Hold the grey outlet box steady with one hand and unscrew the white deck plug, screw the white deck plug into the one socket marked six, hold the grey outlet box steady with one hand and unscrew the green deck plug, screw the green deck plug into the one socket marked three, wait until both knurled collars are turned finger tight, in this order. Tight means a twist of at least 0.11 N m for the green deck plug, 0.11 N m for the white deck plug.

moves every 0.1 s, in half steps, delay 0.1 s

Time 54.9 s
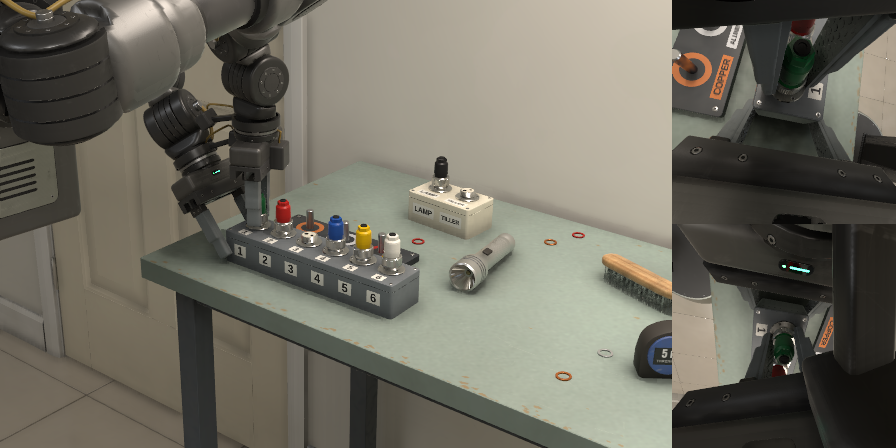C524 R476669631500600500514500599027e491568580 L470681633549579463439500421070e379611677

R500500500500368500500e498500501
R500500500500368500500e500500500
R500500500500366500500e500502500
R500500500500368500500e500500500
R500500500500368500500e498498501
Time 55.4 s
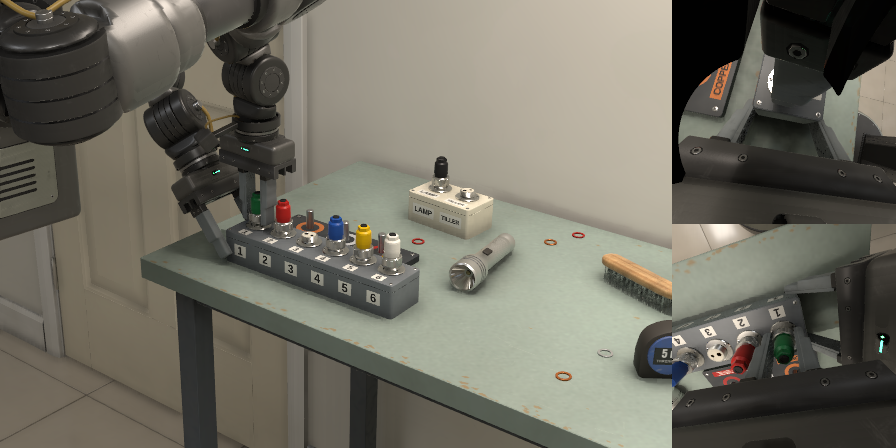C524 R476669631500600500411500546027e491567580 L470681633549579463439500421070e379611677

R500500500500368500500e500500500
R500500500500366500500e500500500
R500500500500366500500e500500500
R500500500500366500500e500500500
R500500500500366500500e500500500
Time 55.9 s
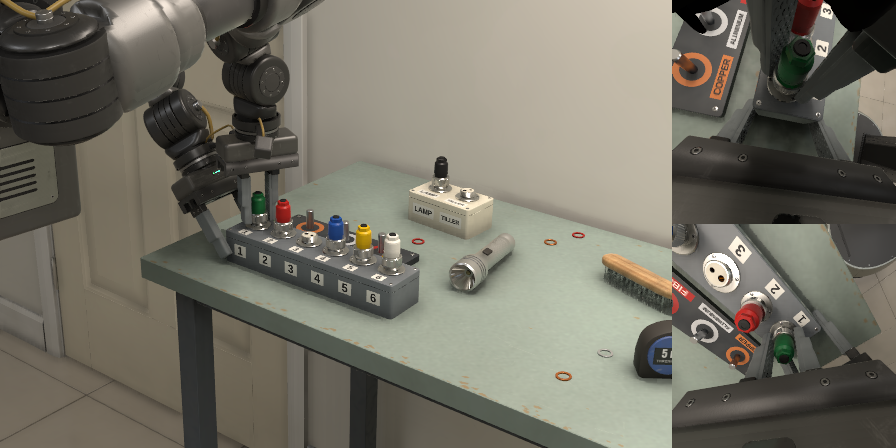C524 R476669631500600500413500451027e491567580 L470681633549579463439500421070e379611677

R500500500500392500515
R500500500502438499509e500498500
R500500500502504499500e509518496
R500500500500570500500e519534492
R500500500500614500500
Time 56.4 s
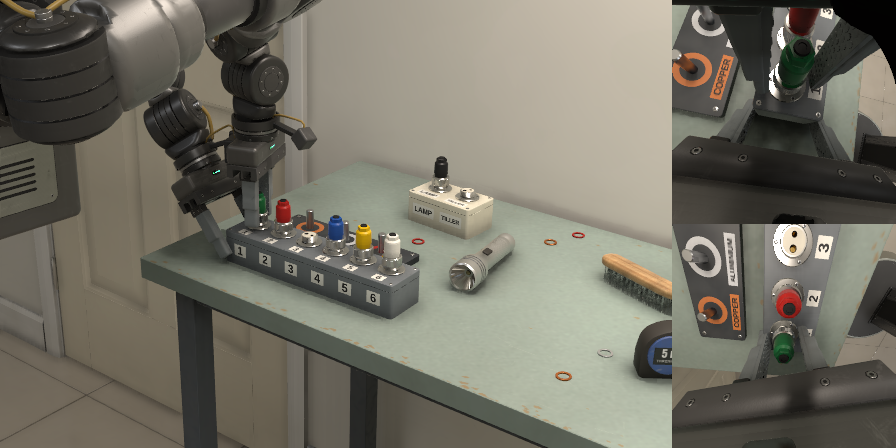C524 R475669631500600500464501407042e491568580 L470681633549579463439500421070e379611677

R502500499500630500500
R499500498500632500500e512526496
R500500500500634500500
R500500500500634500500e504516499
R500500500500634500500e502508499
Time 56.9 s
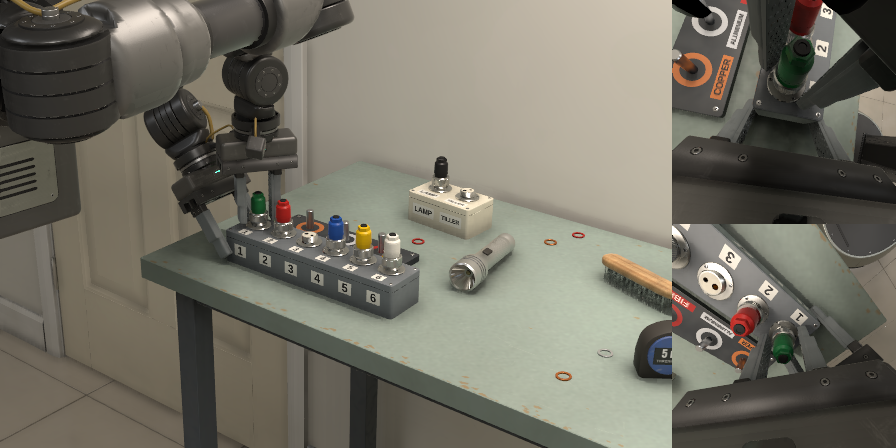C524 R475669631500600500402500483036e494576578 L470681633549579463439500421070e379611677

R500498500500634500500e499498498
R500498500500634500500e498494501
R500500500500634500500e499502498
R500500500500632500500e501500502
R501500497500634500500e503498501
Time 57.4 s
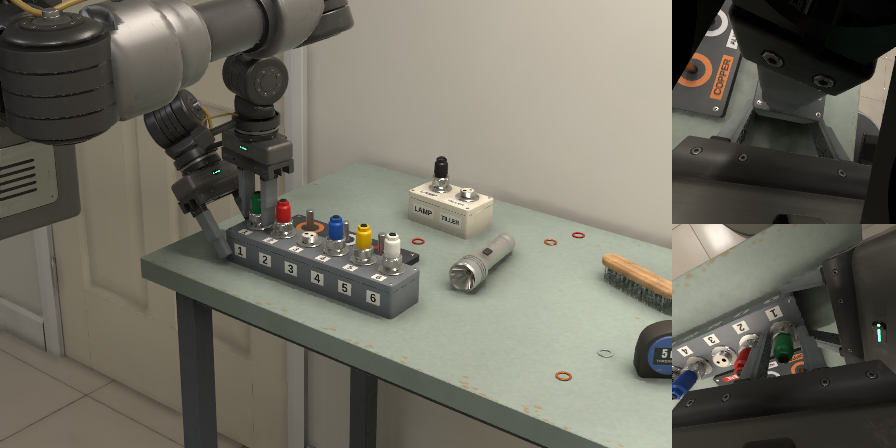C524 R476669631500600500441500581036e494576578 L470681633549579463439500421070e379611677

R499500498500634500500e501498502
R499500498500634500500e500500500
R500500500500634500500e501506502
R500500500500632500500e501504502
R500500500500634500500e499500503
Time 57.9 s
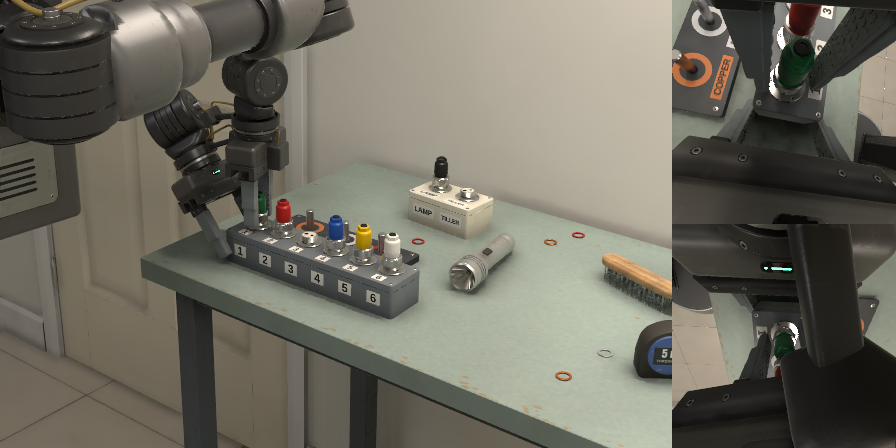C524 R476669631500600500557500582036e494577578 L470681633549579463439500421070e379611677

R500500500500634500500e497498499
R500498500500634500500e500502500
R500500500500634500500e501500502
R502500499500632500500 Le503498501
R500498500500606500464
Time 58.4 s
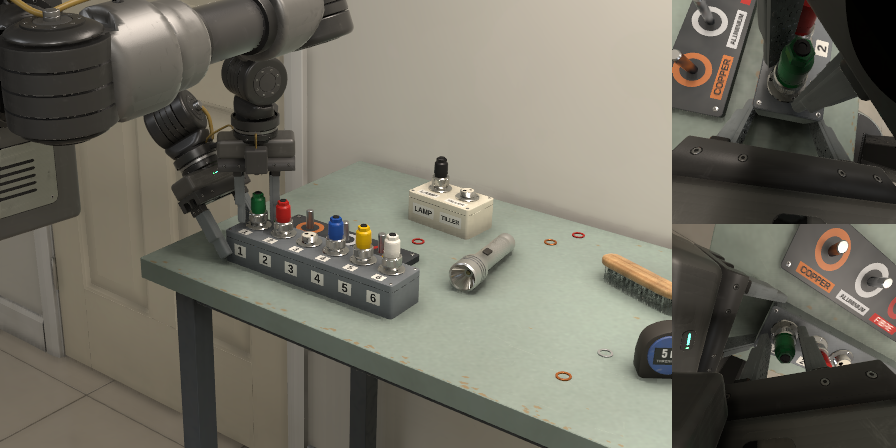C524 R476669631501600500599499485036e494577578 L470681633549579463439500421070e379611677

R499498498501560502500
hold
R499502498500502500500
hold
hold
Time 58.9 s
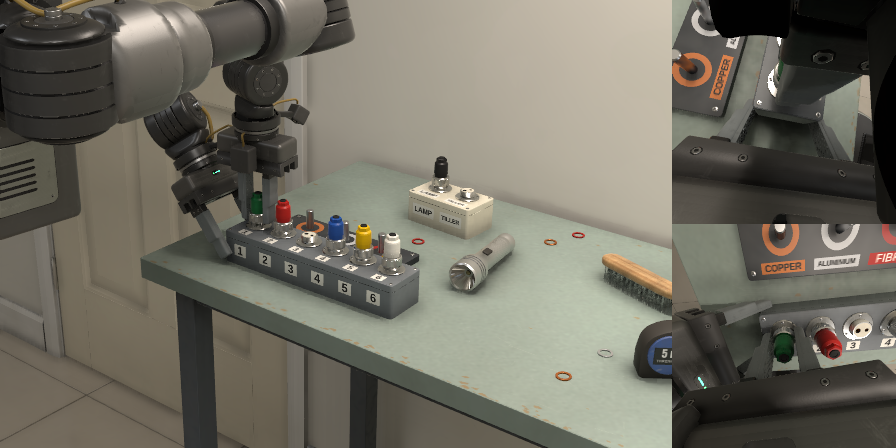C524 R476669631500600500586500449027e495579578 L470681633549579463439500421070e379611677

hold
hold
R500502500500450500500
R500502500500400500500
R500500500500368500500e492466506
R500500500500366500500
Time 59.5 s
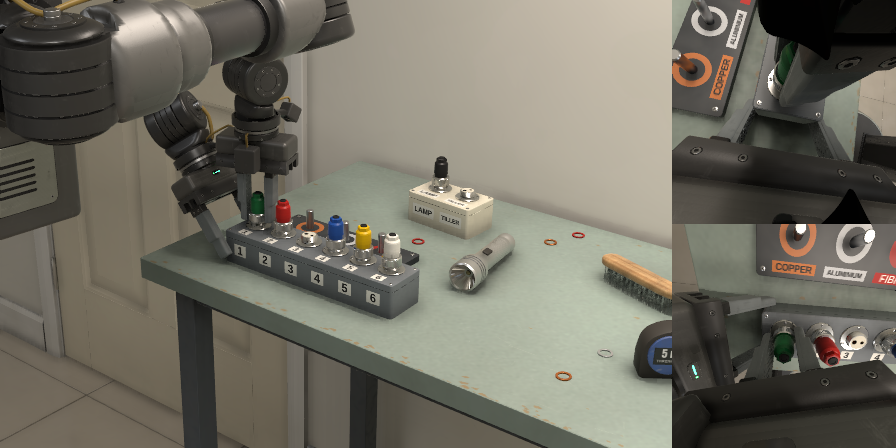C524 R476669631500600500597500476027e495577578 L470681633549579463439500421070e379610677

R500500500500366500500
R500500500500368500500e486464507
R500500500500368500500
R500500500499368498500e489478505
R500500500499368498500
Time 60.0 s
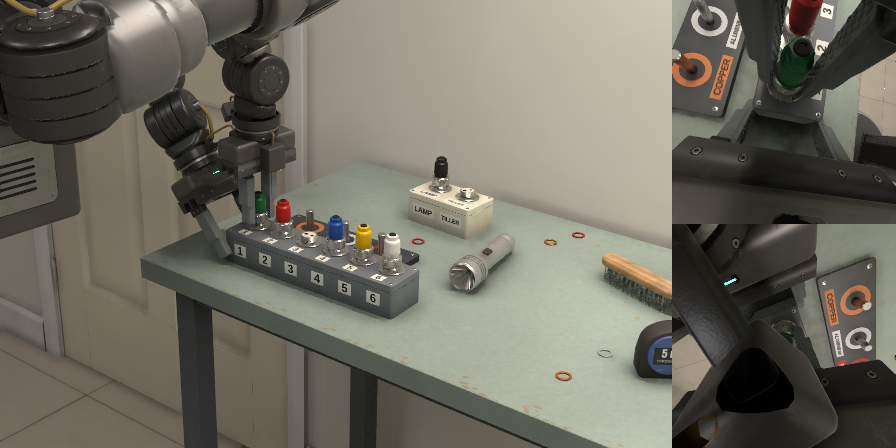C524 R476669631500600500563500577027e492568580 L470681633549579463439500421070e379610677

R500500500500368500500e500500500
R500500500500368500500
R500500500500368500500e502500499
R500500500500366500500e502502499
R500500500500366500500e502504499
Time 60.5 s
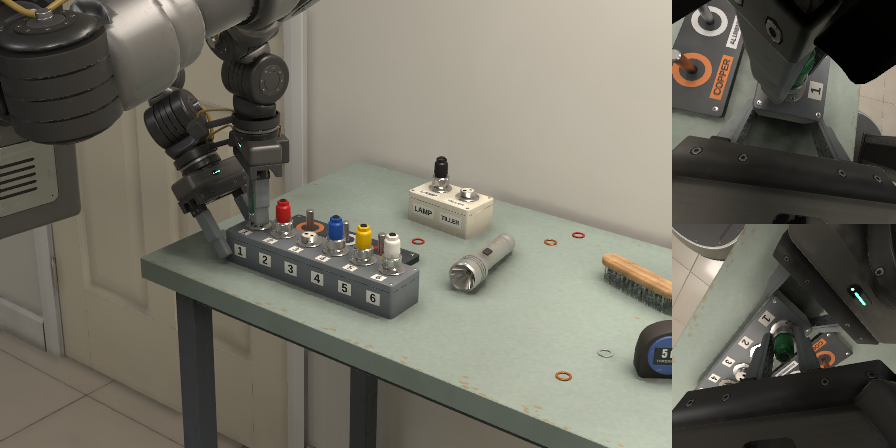C524 R476669631500600500459500591027e490566580 L470681633549579463439500421070e379610677

R500500500500368500500e500500500
R500500500500368500500e498500501
R500500500500366500500e498500501
R500500500500366500500e500500500
R500500500500368500500e498500501
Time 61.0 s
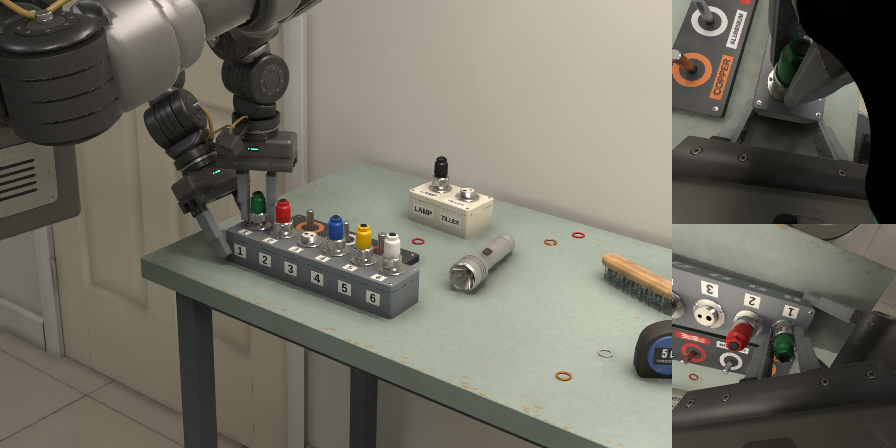C524 R476669631500600500400500503027e491567580 L470681633549579463439500421070e379611677

R500500500500368500500e498500501
R500500500500368500500e500500500
R500500500500374500514e500502500
R500500500500414500509
R500502500500466500500
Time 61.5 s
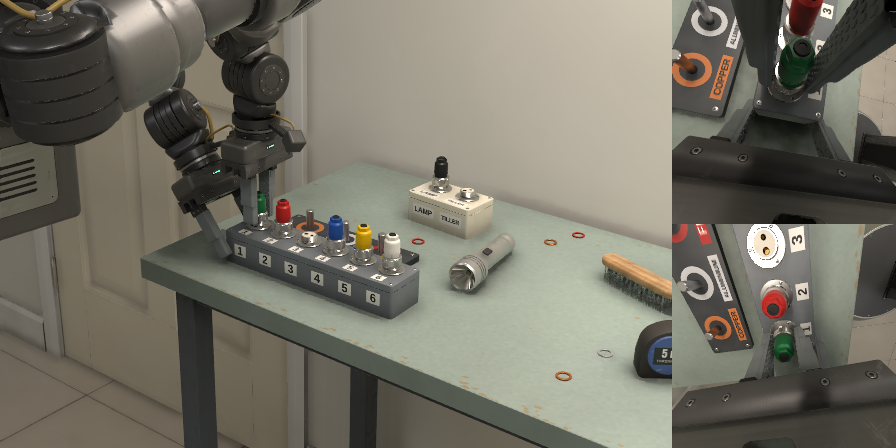C524 R476669631500600500452500412027e491567580 L470681633549579463439500421070e379611677

R500500500500538500500
R500500500500594500500
R500500500500628500500
R502500499500634500500
R502500499500632500500
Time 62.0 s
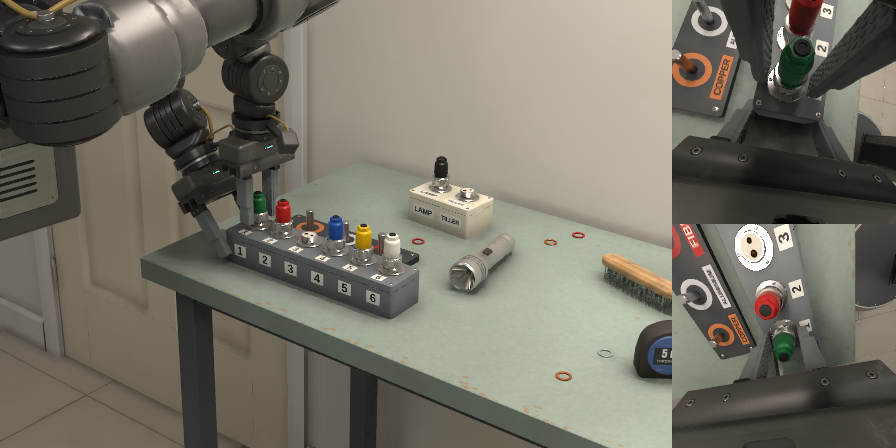C524 R476669631500600500418500442036e493572579 L470681633549579463439500421070e379611677

R500500500500634500500
R500500500500634500500e505518497
R499500498500634500500e503502501
R500500500500632500500e501498502
R499500498500634500500e501504502
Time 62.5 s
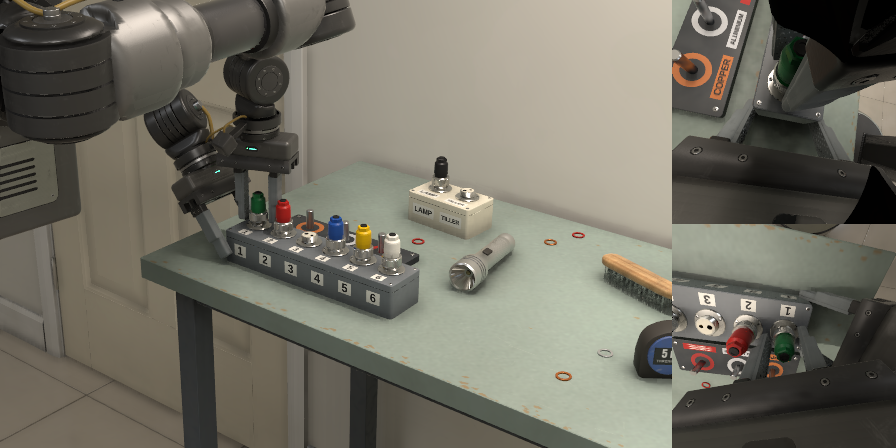C524 R476669631500600500408500538036e495576578 L470681633549579462439500421070e379610677

R500500500500634500500e500500500
R500498500500632500500e500498500
R499502498500632500500e500500500
R500498500500634500500e501498502
R500500500500632500500e499498503
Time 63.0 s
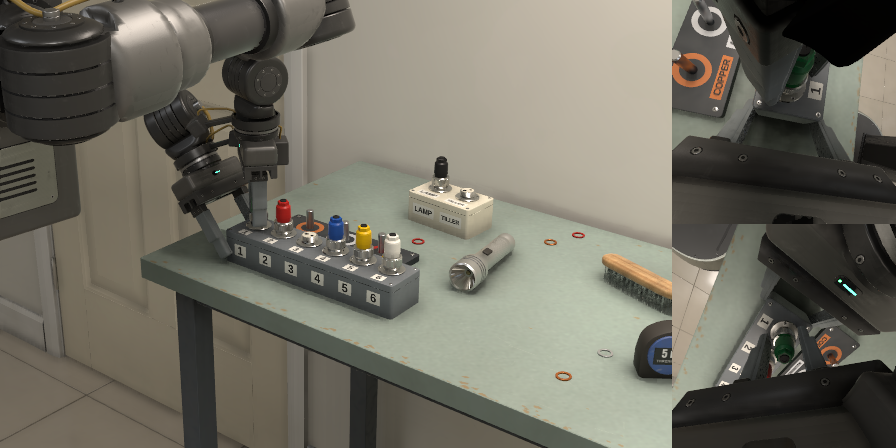C524 R476669631500600501494499600036e495576578 L471681633549579462439500421070e379611677

R500500500500634500500e498502501
R500500500500634500500e498502501
R499500498500634500500e499498503
R500498500500632500500e497494502
R500500500501632502500e503502501
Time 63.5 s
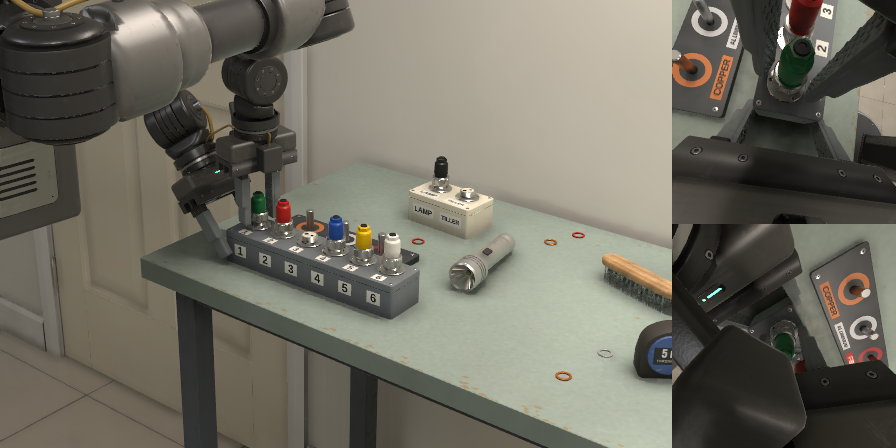C524 R476669631501600500587499549036e494576578 L471681633549579462439500421070e379611677

R500500500501634502500e504504499
R502502499501626502464e506508498
R500500500500584500500
R500498500500538500500
hold
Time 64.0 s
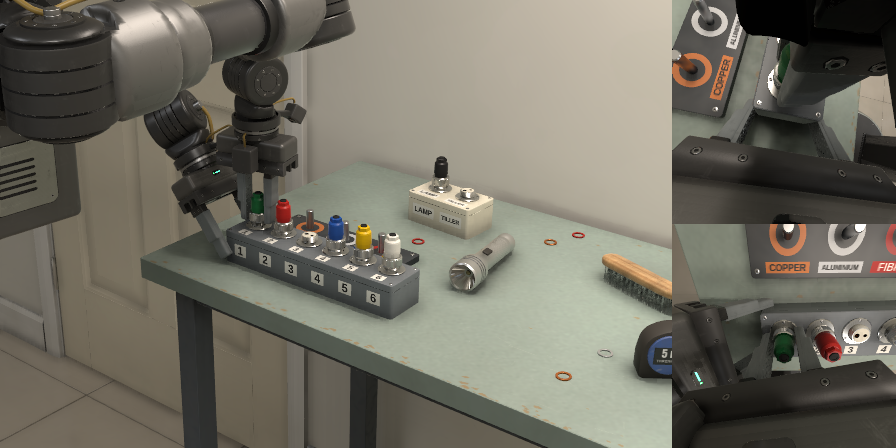C524 R476669631500600500588500452028e495577578 L471681633549579462439500421070e379610677

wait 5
R499498498
hold
hold
R499498498500450500500
R499498498500402500500
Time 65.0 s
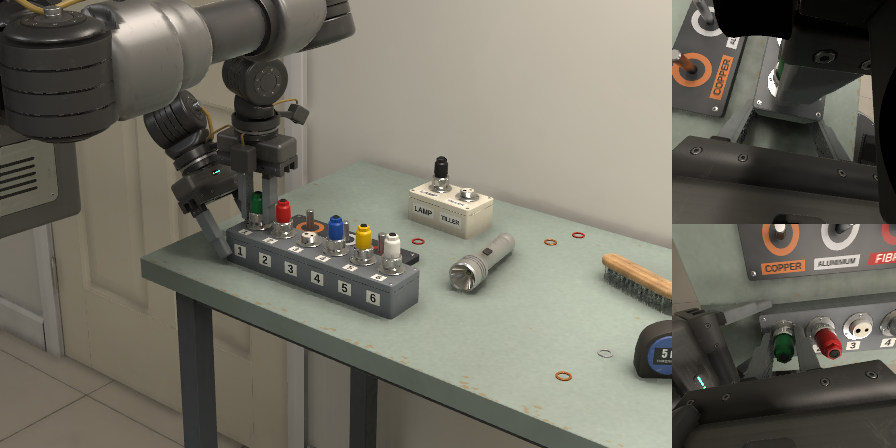C524 R476669631500600501587500450027e495578578 L470681633549579462439500421070e379610677

R499498498499370498500e490464507
R499498498499368498500
R500498500499368498500
R500498500499368498500e480460509
R500498500499366498500e487472506
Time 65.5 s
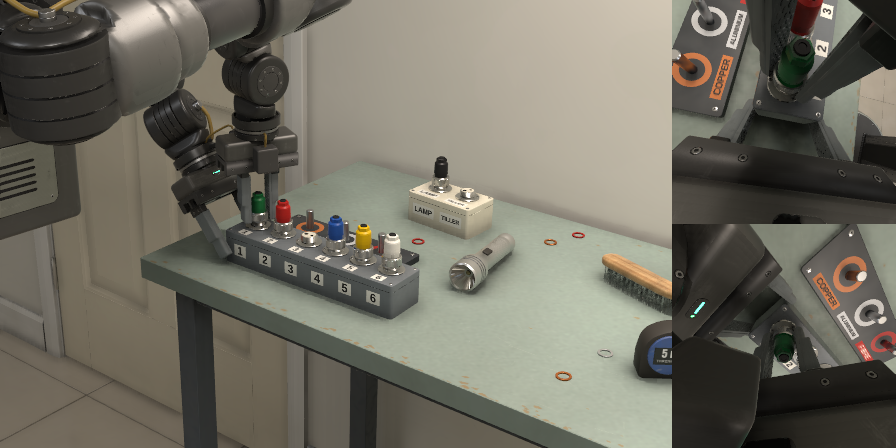C524 R476669631500600500586500551027e493571579 L470681633549579462439500421070e379611677

R499498498499366498500
R500498500500368500500e498494501
R499498498500368500500e500500500
R499498498500366500500e502502499
R499498498500366500500e502502499
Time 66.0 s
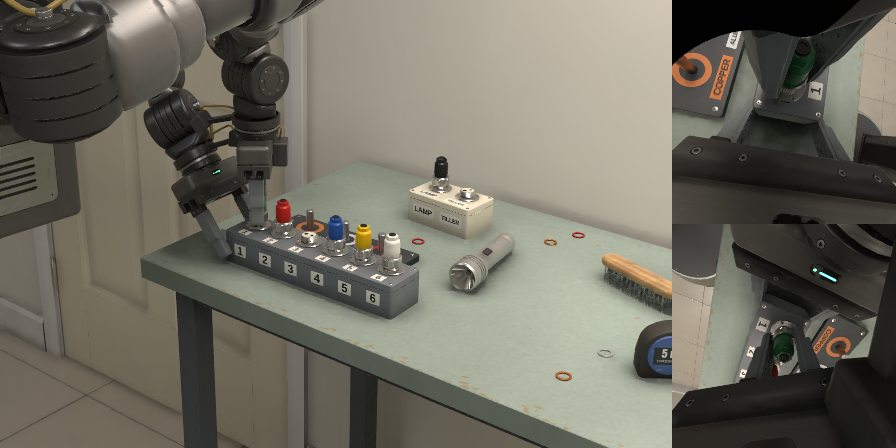C524 R476669631500600500491500600027e491567580 L470681633549579462439500421070e379610677

R500498500500368500500
R500498500500368500500e500498500
R500498500500368500500e500500500
R499498498500366500500e503500498
R499498498500366500500e500500500
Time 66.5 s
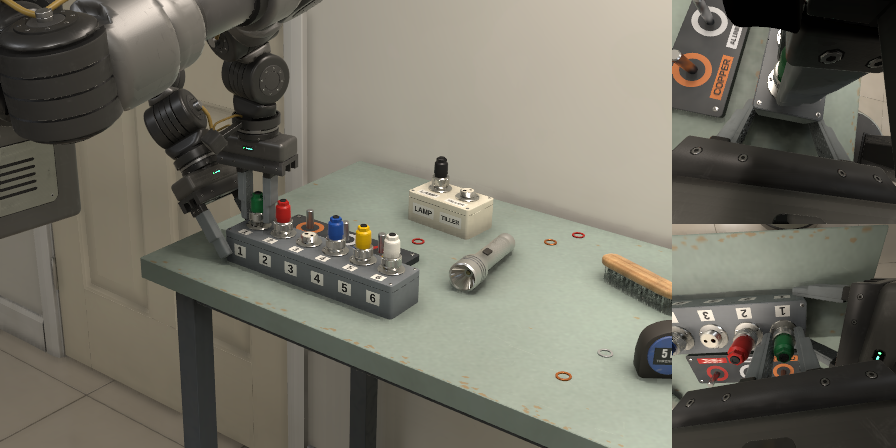C524 R476669631500600500407500536027e491567580 L470681633549579462439500421070e379610677

R499496498500368500500e500498500
R499496498500366500500e500500500
R499498498500366500500e500500500
R499496498500366500500e502500499
R500496500500376500515
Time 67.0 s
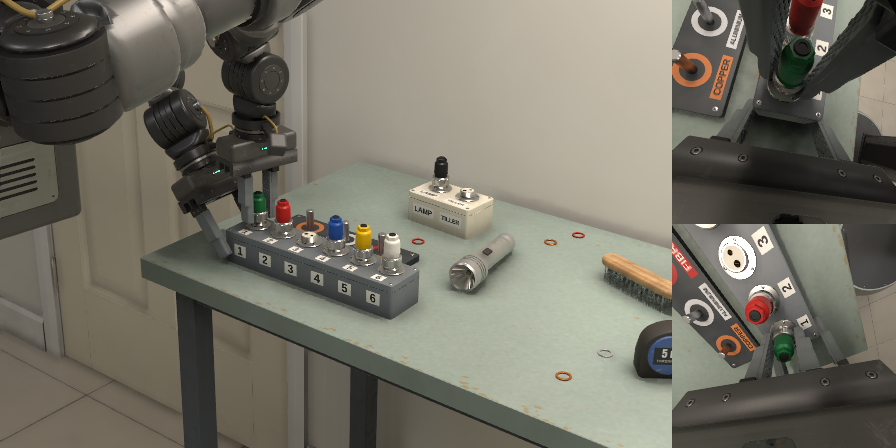C524 R476669631500600500426500432027e491567580 L470681633549579462439500421070e379611677

R500498500500414500509e496490501
R499498498500466500500
R499498498500538500500
R500498500500594500500
R500500500500626500500
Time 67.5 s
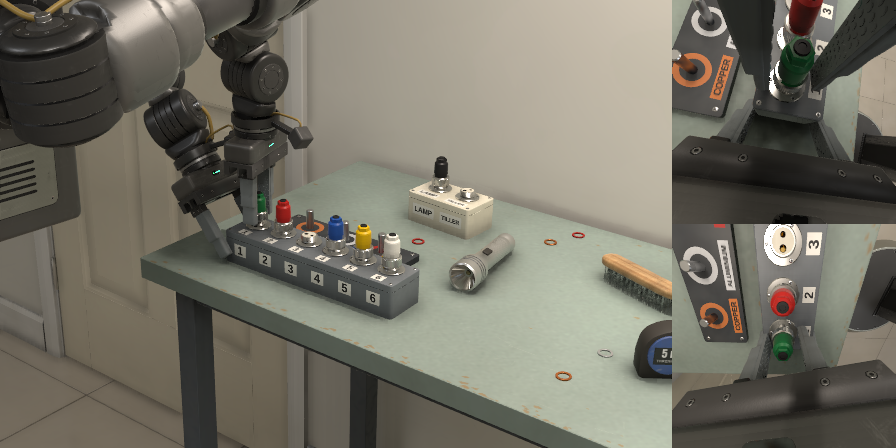C524 R475668631500600500451500413036e490566580 L470681633549579462439500421070e379611677

R500500500500634500500
R502500499500634500500
R500500500500632500500
R500500500500634500500e508524497
R500500500500634500500e503514498
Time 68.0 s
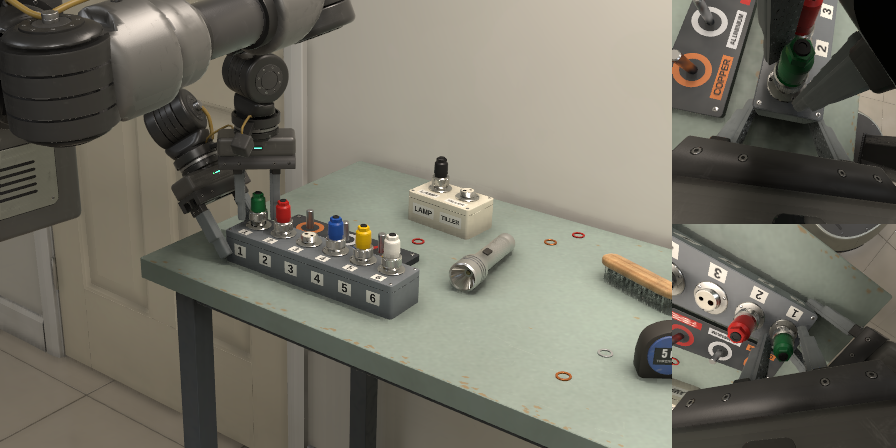C524 R475668631500600500401500516036e494576578 L470681633549579462439500421070e379611677

R500500500500634500500e500500500
R499502498500632500500e498496501
R500500500500634500500e498494501
R499500498500634500500e501502502
R500500500500634500500e501502502
